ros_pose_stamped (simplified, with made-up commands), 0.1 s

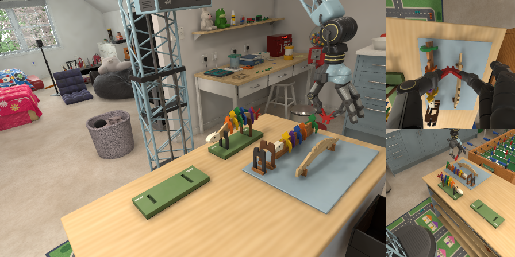R 872 110 155, 3 0 -100, 100 -1 3, 34, tips 0 -29 175, 30 98 175, 0 28 177, -30 98 175. Camera 1201 -792 542, -71 55 -44, 65 75 -10
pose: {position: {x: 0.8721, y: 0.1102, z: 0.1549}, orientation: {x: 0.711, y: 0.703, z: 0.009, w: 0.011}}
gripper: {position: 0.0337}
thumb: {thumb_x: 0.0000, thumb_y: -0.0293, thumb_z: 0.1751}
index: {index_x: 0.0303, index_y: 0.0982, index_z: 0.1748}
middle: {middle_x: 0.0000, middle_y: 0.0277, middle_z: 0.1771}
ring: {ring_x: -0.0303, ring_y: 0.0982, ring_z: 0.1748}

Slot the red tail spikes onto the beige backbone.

pose: {position: {x: 0.9086, y: 0.1060, z: 0.1398}, orientation: {x: 0.711, y: 0.703, z: 0.012, w: 0.013}}
gripper: {position: 0.0185}
thumb: {thumb_x: 0.0000, thumb_y: -0.0092, thumb_z: 0.1689}
index: {index_x: 0.0303, index_y: 0.0942, index_z: 0.1758}
middle: {middle_x: 0.0000, middle_y: -0.0013, middle_z: 0.1661}
ring: {ring_x: -0.0303, ring_y: 0.0942, ring_z: 0.1758}
